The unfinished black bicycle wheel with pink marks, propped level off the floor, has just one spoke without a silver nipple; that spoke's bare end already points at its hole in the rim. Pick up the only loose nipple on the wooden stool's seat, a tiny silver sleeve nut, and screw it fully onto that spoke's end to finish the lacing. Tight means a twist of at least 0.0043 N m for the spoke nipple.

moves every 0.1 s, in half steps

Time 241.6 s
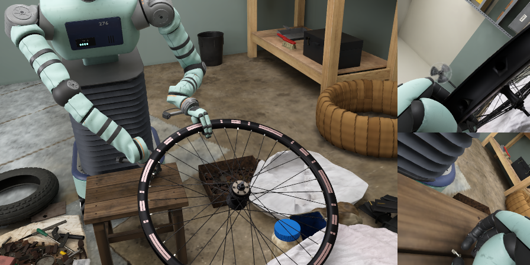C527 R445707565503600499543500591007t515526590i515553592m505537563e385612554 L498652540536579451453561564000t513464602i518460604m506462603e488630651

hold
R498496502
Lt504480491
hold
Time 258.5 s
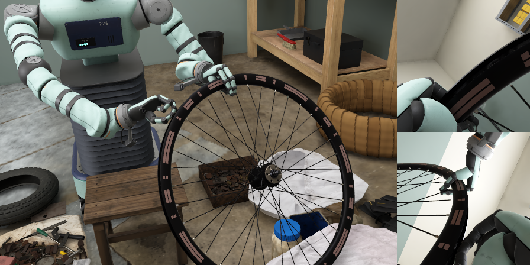C527 R477602476579508439554442562000t515533590i516542592m506538555e374585528 L516599500551557436464582544000t513463602i518460604m506462603e502623605

R446474524 L502484496
R432478536 L510474485500502498500
R428488543i500498499m500500501 L519466474
R429502548 L526462465500504500500
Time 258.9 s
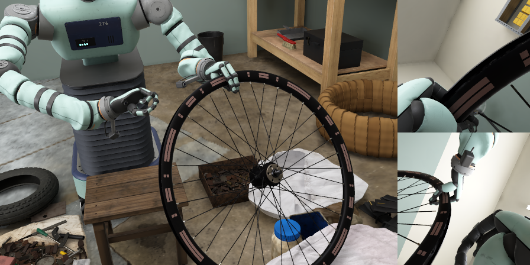C527 R464599482578508438554443561000t514533590i516542591m506537556e352585523 L518596496551557435465582545000t513463603i518460604m506462603e504620602

R431518548 L531458456500506500500
R435530546 L535456452498506498500
R446532536 L536456447498504498500
R463526526 L538456443498506498500e502464447
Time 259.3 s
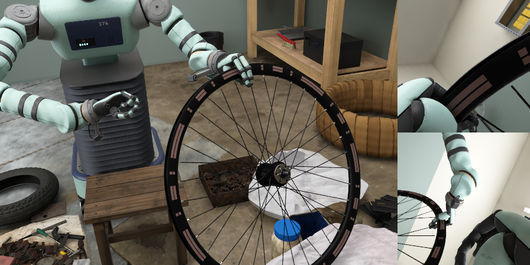C527 R451605491578508438554443562000t514533590i516542591m506537557e337591525 L526588485549556433467583545000t513463603i518460604m506462603e509612593

R478518517 L537456439498506498500
R489506509 L537458439498506498500
L537462441498506498500
L536464442496506498500
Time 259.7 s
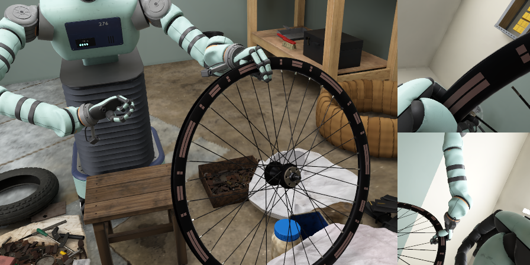C527 R448608493579508439554443562000t514533590i516542591m506537557e334592526 L535580471547555431469583546000t513463602i518460604m506462603e509602582

L532466444496506498500
L528470448498506498500
L525474455
L520476461498504498500
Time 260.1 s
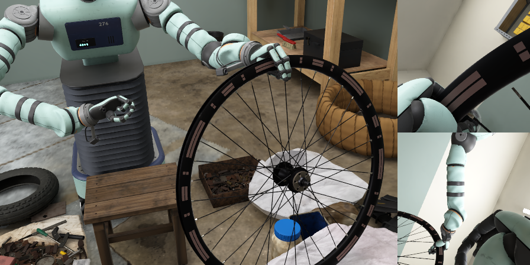C527 R448608493579508439554443562000t514533590i516542591m506537557e334592526 L543576458545554428471584546000t513463602i518460604m506462603e507592572

L511480475
hold
L494488503500502500500
hold
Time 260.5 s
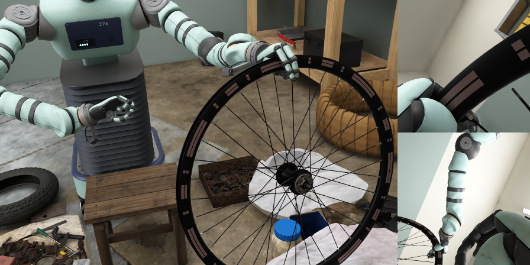C527 R448608493579508439554443562000t514533590i516542591m506537557e334592526 L545575454544553427473585546000t513463602i518460604m506462603e505588568

hold
hold
hold
hold
